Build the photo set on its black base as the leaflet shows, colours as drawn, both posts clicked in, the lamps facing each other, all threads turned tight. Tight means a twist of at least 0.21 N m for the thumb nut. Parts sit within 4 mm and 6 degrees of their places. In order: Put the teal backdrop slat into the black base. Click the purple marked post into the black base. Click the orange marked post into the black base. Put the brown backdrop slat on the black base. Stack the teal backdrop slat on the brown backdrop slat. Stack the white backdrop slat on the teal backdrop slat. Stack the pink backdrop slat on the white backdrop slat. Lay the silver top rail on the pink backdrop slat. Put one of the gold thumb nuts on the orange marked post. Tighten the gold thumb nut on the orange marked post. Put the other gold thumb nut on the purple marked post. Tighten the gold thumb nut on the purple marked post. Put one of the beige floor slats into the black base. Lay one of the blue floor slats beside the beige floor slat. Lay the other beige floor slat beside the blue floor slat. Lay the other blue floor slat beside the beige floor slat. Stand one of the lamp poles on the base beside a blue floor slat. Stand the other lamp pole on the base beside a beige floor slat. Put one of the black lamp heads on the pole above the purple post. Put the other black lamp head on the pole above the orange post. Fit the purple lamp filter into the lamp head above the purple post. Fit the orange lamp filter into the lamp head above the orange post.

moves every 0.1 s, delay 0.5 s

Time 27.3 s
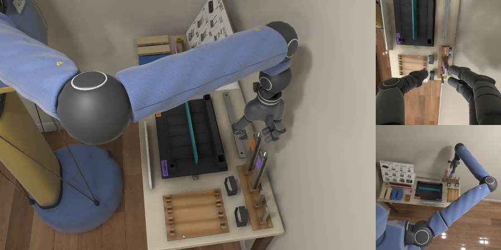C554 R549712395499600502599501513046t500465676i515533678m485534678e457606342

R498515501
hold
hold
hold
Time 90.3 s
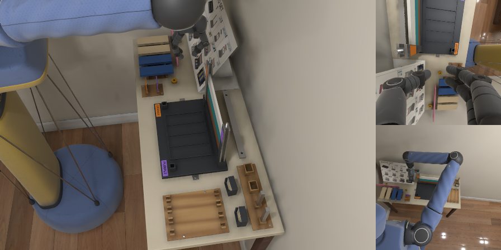C554 R498728507489599497401489487032t500472676i515527678m485527678e490601408

R493527557e499526556
R492528557501500500500
R492529556501500500500
R491531555500500501500
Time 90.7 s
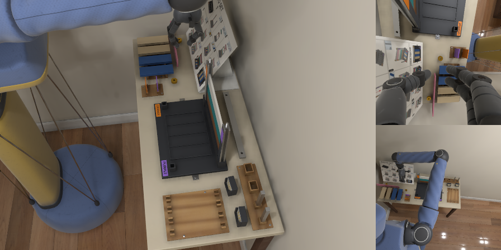C554 R494737533486599497402486487033t500472676i515527678m485527678e495609434

R490533553
R489535551e485531553
R488537545501501499500e484532547
R488537538501501500500e483531541
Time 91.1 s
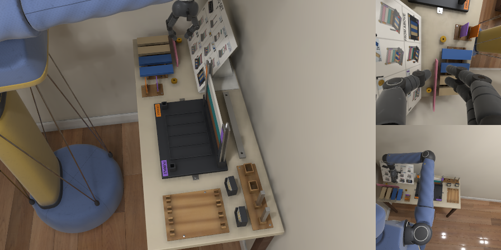C554 R491749559484599497402483487033t500472676i515527678m485527678e494619459

R490531524
R494523512
R497512503
hold
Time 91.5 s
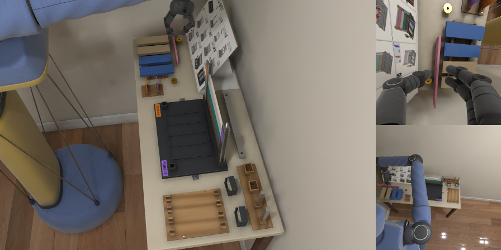C554 R487765581482598496403481487033t500472676i515527678m485527678e489632484

R500499499
hold
R499500500t500503500i500496500m500496500
R499503499t500504500i500495500m500495500
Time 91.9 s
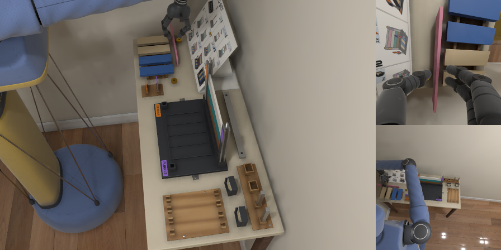C554 R484777591481598496403481488033t500472676i515527678m485527678e483643497

R500507499501499499500
R499509499t500504500i500495500m500495500
R498510499t500504500i500495500m500495500
R498508499i500495500m500495500
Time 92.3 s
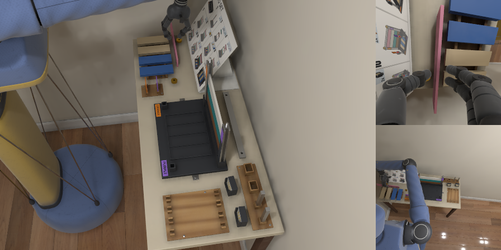C554 R484777591482598497402481488033t500472676i515527678m485527678e483643497

R498505500t500504500i500495500m500495500
Rt500504500i500495500m500495500
Rt500504501i500495500m500495500
R499499500t500504501i500495500m500495500
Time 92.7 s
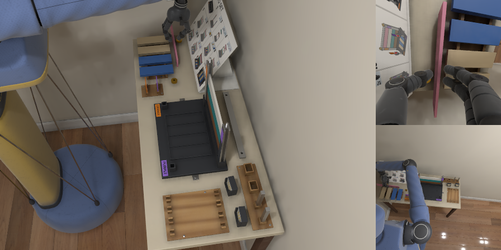C554 R484781591482598498402482487022t500477676i515521678m485521678e483645497

Rt500504500i500495500m500495500
Rt500505500i500495500m500495500
Rt500502499i500499499m500499499
Rt500512495i500491496m500492496
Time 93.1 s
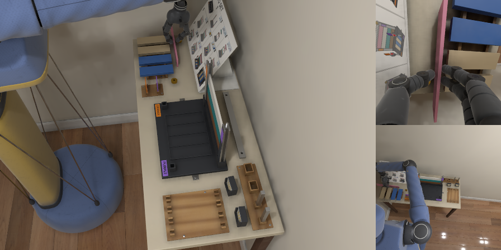C554 R483783590483598498402482487011t500481676i515515678m485515678e483647497

R499499500t500523488i500483492m500483492
R499496500t500531483i500477488m500477488
R499491500t500529484
R500483497t500529484i500477489m500477489
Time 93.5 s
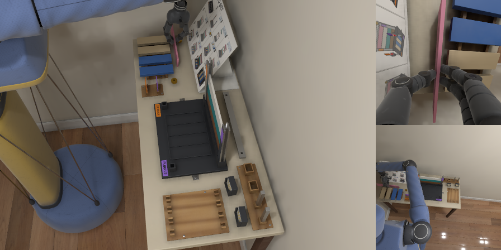C554 R484783590483598498402482487005t500484677i515512679m485511679e483647497

R501474493
R506464482
R510458470500500499500
R515456460e516467459
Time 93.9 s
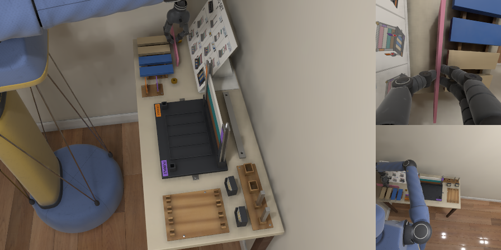C554 R484783590483598498402482487001t500486676i515510677m485510677e483647497

R516458455e515467455
R516461453499500500500e512470455
R515464452499500499500e509473455
R516461452e507470452
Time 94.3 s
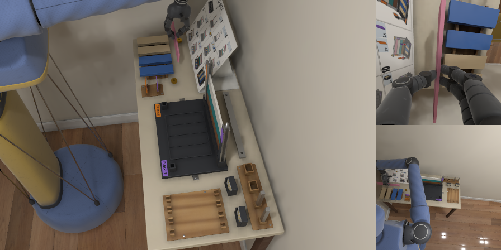C554 R486770585483599498402483487001t500486676i515510677m485510677e486640491

R515463451499500499500e505473451
R515465450499500499500e502473453
R515465450499500499500
R515466449
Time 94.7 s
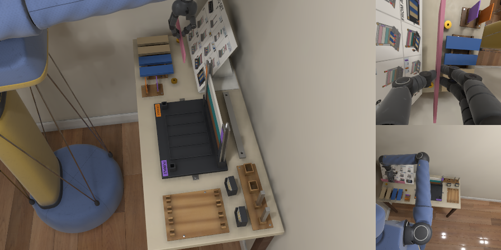C554 R492755568485599498402485487001t500486676i515510677m485510677e493625471

R515466449499500499500
R514466448
R514467449500500499500e490476452
R515467448500500499500e488477451
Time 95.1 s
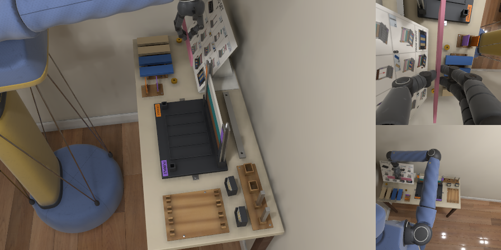C554 R500738543488599499402488487001t500486676i515510677m485510677e495612448

R514468447499500499500e487482453
R514470446499500499500e485484453
R514472446499500499500e483485453
R515474445499500499500e482488455
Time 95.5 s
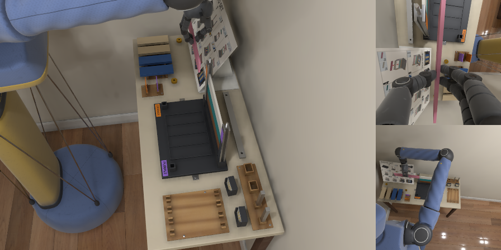C554 R506723521490599499401490487001t500486676i515510677m485510677e493602425

R516477444499500499500e481490456
R517482444499500499500
R518487443499500498500e481496460
R517499447e482490471
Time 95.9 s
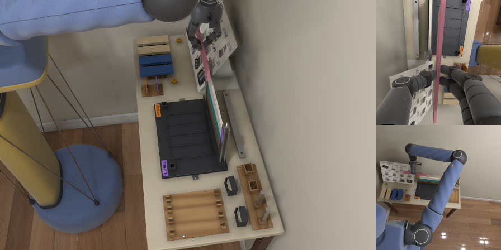C554 R513711497492600500401492487001t500486676i515510677m485510677e486592403

R515509455e486493478
R509516472
R504518487
R501512498
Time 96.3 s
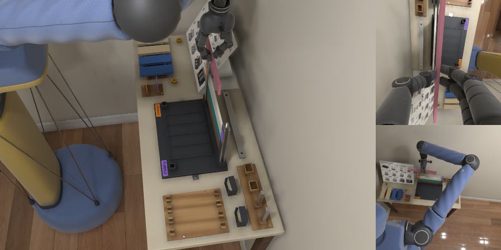C554 R520702472494600500401494487001t500486676i515510677m485510677e478587382

hold
R497498501
hold
hold
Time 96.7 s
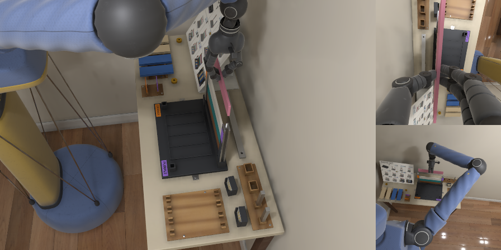C554 R526706456494600500401494487001t500486676i515510677m485510677e472586372

hold
R498500502
R497501503500500502500
R496501503500500503500
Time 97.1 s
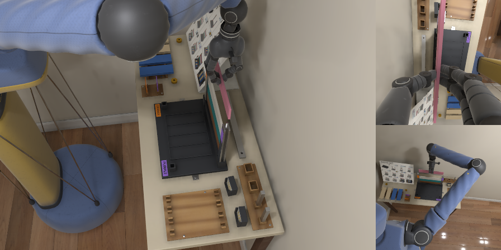C554 R526709455494600499401494487001t500486676i515510677m485510677e472588371

R496502503500499503500
R497503502
R498503501
R498504501
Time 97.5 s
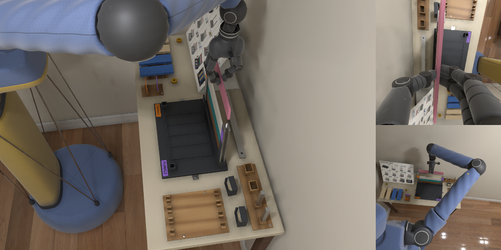C554 R526710455494600499401494487001t500486676i515510677m485510677e472588371

R498504501
R498504501
R499504501
R499504501
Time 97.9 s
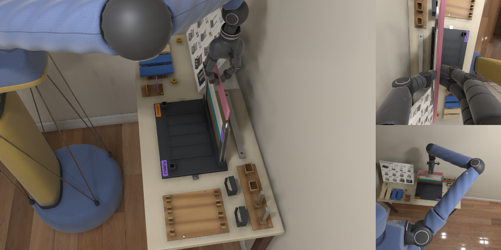C554 R525712455490600499401490486001t500486676i515510677m485510677e473589373

R498504501
R498504501
R498503501
R499503501
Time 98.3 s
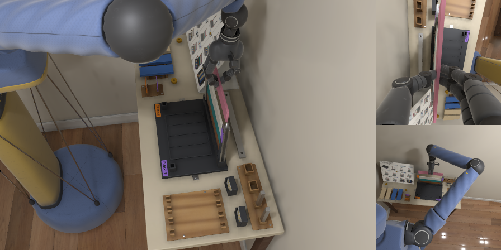C554 R525714455490600499401490486001t500486676i515510677m485510677e474590373

R499503501
R498502501
R498502501
R498502501
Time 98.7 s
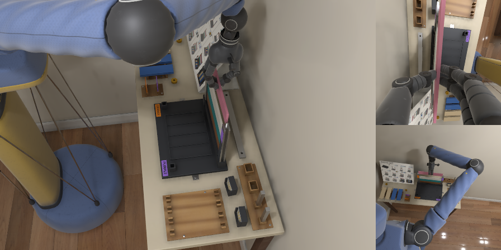C554 R525716455490600499401490486001t500486676i515510677m485510677e475592373

R499503501
hold
hold
R498498501
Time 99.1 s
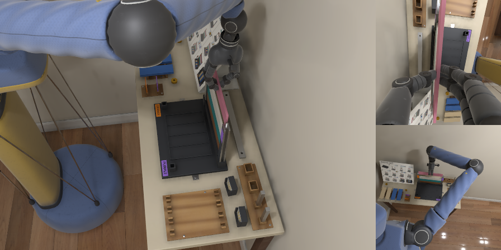C554 R525718455490600499401490486001t500486676i515510677m485510677e475593373

hold
hold
R499503501
R499510501
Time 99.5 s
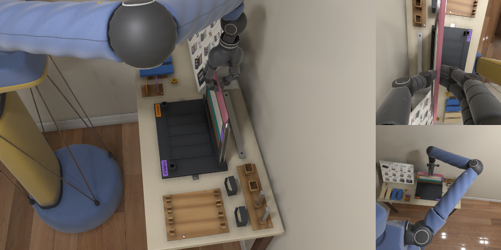C554 R525720455490600499401490486001t500486676i515510678m485510677e476594373

R499516501
R498519501
R498518501
R498513501
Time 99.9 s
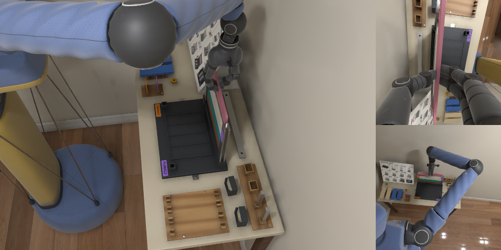C554 R525720455491600499401491486001t500486676i515510678m485510677e475594373

R498507501
hold
hold
Rt500528485i500478490m500478490
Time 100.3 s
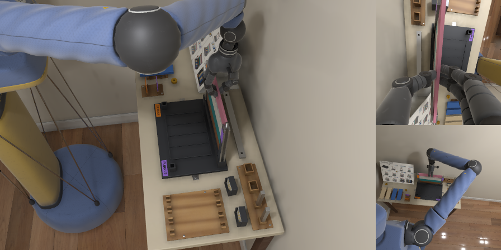C554 R525728455490600499401490486001t500486676i515510678m485510677e477598374

Rt500514494i500489496m500489496
Rt500499500i500500501m500499500
Rt500498500i500501500m500501500
Rt500498499i500503499m500503499
Rt500498499i500503499m500503499
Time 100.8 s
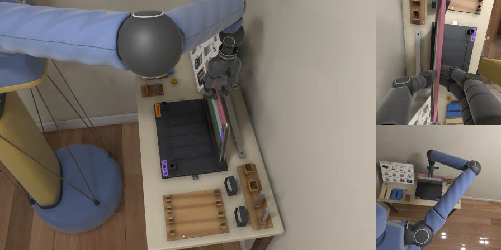C554 R525731455490600499401490486001t500486676i515510678m485510677e478600374

R499497501
R499491501t500499500
R499486501i500502500m500502500
R500484501t500500501m500503501
R500486501
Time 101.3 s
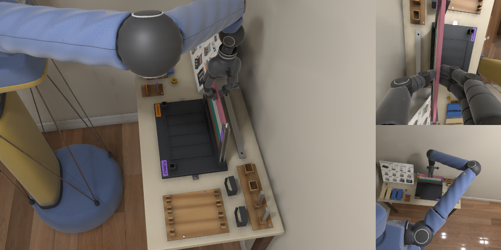C554 R525731455490600499401490486006t500483677i515512678m485512678e478600374

R499491501i500501501
hold
hold
hold
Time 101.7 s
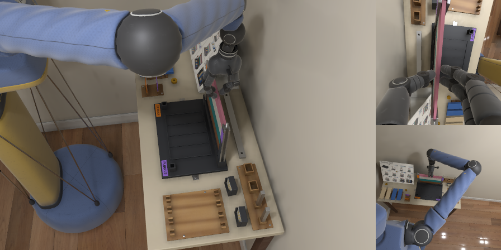C554 R525728455491600499401491486010t500482676i515515678m485514677e477599373

Rt500496501i500504501m500504501
Rt500478506i500521505m500521505
Rt500452507i500548506m500542506
Rt500442502i500556502m500559502
Rt500451495i500553494m500550496
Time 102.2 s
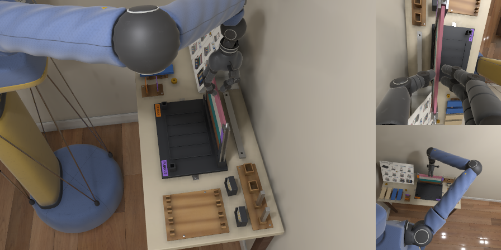C554 R526725455490600499401490486012t500482677i515517678m485517678e477597373

Rt500471493i500533492m500536493
Rt500482494i500518495
Ri500507498
hold
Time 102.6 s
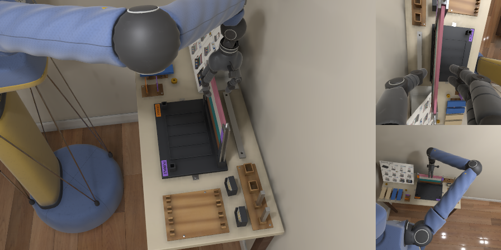C554 R525725455490600499401490486073t500450684i515547685m485545684e477597373

Rt500499500
R499492501t500510500i500491500m500492500
R499480501t500514501i500488500m500488500e496490499
R499465500i500489500m500489500e492481497
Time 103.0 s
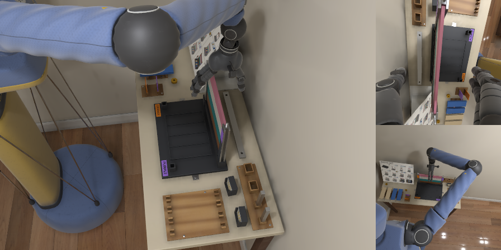C554 R525725455490600499401490486152t500411678i515588679m485588679e477597373

R499451498500500499500t500509499i500490499m500490499
R506445493t500507499i500489499m500489499
R515447486500501499500t500506500i500489500m500489500
R527466488t500506500i500488500m500488500e497486506
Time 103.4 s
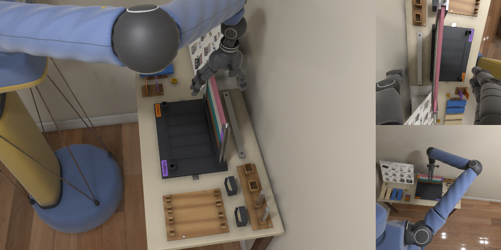C554 R526723455491600499401491486151t500412677i515585679m485586679e477597373

R537498498499500499500t500507500i500487500m500487500
R536529510499500499500t500508500i500488500m500488500
R526548517499500498500t500508500i500488500m500488500
R515555519500500497500t500508500i500488499m500488499e521530520
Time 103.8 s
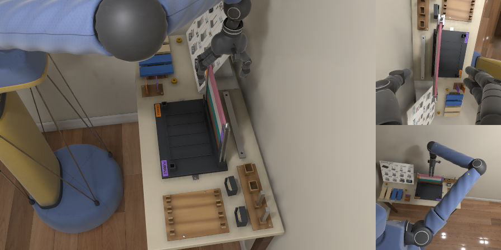C554 R528703453492600500401492486123t500425677i515571678m485571678e472587371

R507557518500500497500t500509500i500488495m500488495e518531516
R502551515500500497500t500510500i500488489m500488489e515531512
R501547512500501497500t500510500i500486484m500487484e513531510
R502541510t500509500i500489487m500489487e511527510
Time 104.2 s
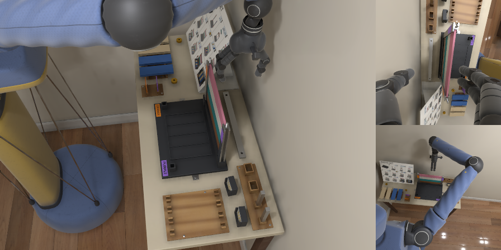C554 R542705453493600500401493487101t500433677i515557678m485557678e475586377

R501537509501500498500t500511493i500490493m500489493e510525510
R500534508t500512488i500498497m500497497e508524507
R499532507t500512484i500495499m500495499e507531502
R499530506500500498500t500512488e507537501
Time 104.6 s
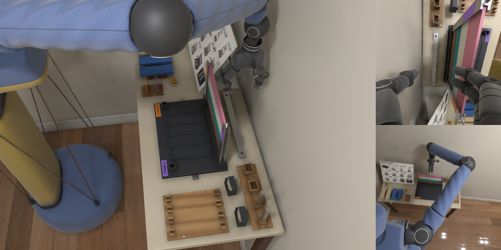C554 R547729459495600499401495487074t500444677i515540670m485540670e482598385

R500531505t500510493
R499532506t500508497
R499531506t500499503i500497499m500496499
R499531506501500498500t500494502i500500501m500500501
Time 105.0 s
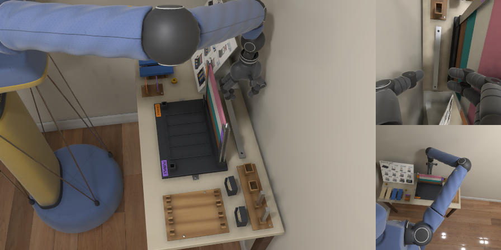C554 R548745463497600499401497487049t500458668i515530660m485530660e486608389

R499532505t500502499i500500501m500500501
R499532503i500501501e504522509
R499532503500501499500t500505498m500501500e505521512
R499530504
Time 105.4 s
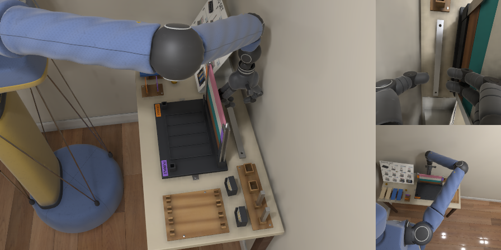C554 R548759465498600499401498487034t500470658i515527660m485527660e489620391

R499530503
R498531502
R499525501
R499516501
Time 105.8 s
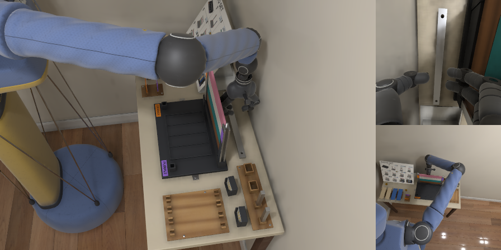C554 R548774467499600500401499487033t500471659i515527660m485526660e491629394

R498506501
hold
hold
R499501501500499499500
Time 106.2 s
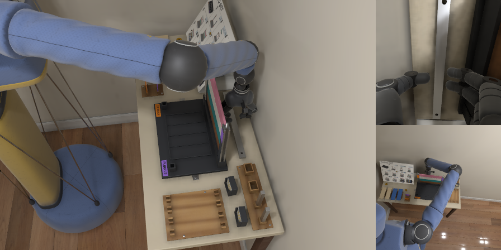C554 R549788468499600500401499488033t500471658i515527660m485527660e492638398

R499504501
R498507501
R498507500
R498507500
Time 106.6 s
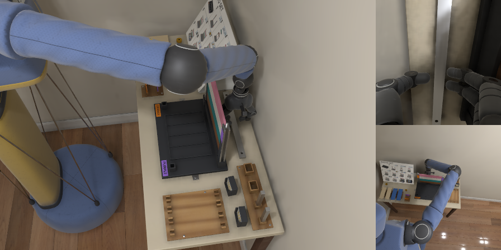C554 R549791467499600500401499488033t500471658i515527660m485527660e492642399

R499506501
R499504501
R499502501
R499502500
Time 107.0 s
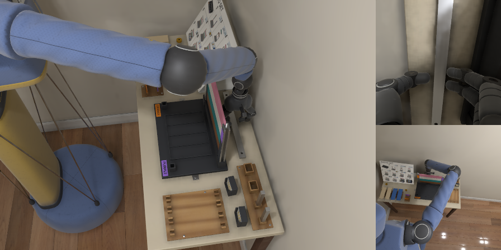C554 R548794468500600500401500487033t500471658i515527660m485527660e492643399

hold
R499501500
hold
Rt500504501i500496501m500496501
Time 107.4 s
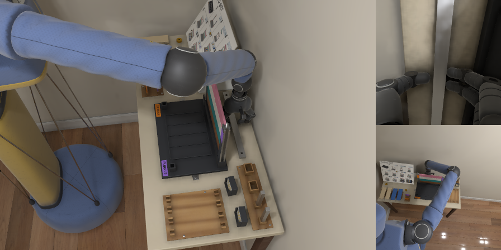C554 R548796468500600500401500487033t500471658i515526660m485527660e492645400

Rt500504500
Rt500504500i500495500m500495500
Rt500503500i500501500m500495500
Rt500503500m500495500
Rt500503500m500501500
Rt500500499i500498500m500499500
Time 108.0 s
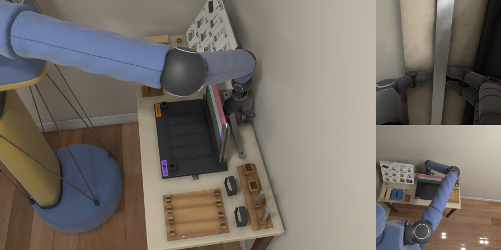C554 R548797468500600500401500487032t500472658i515526660m485526660e492645400

Rt500504497i500493498m500495498
Rt500508495i500489496m500491496
Rt500509496i500491497m500491497
Rt500510496i500492497m500491497
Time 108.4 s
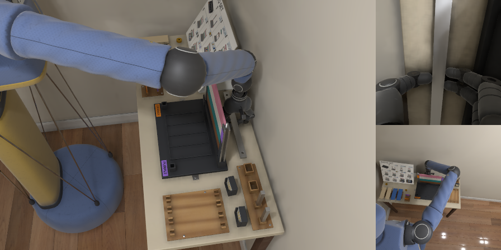C554 R548797468500600500401500487024t500476658i515524659m485522660e492645400

Ri500492498
Rm500491497
R499497501m500490497
R499493501t500510495
R499484501
R498473500
R498465500
R498463501499500500500
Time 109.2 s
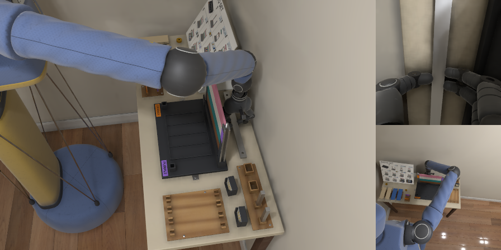C554 R548797468500600500401500487021t500478657i515521659m485521659e492645400

R499462501e500478499
R498463502e500479497
R498463501
R498462500
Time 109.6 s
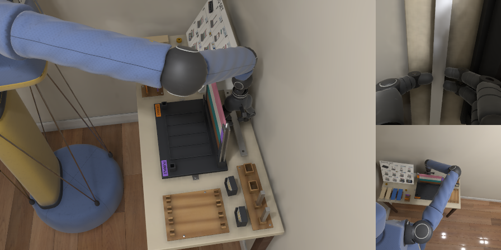C554 R549791467500600500401500487020t500478658i515521660m485520660e492642398

R497461500
R497460501e497479495
R496460501e497477497
R497461501i500491496
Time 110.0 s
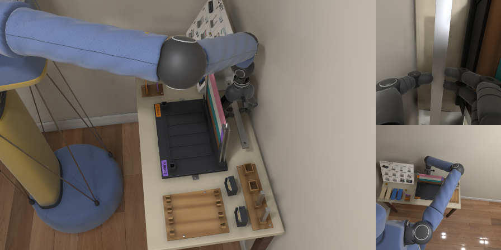C554 R548776468501600499401501487020t500478658i515521660m485520660e491632395

R497461500
R497462499
R496462499
R496461499e495480496
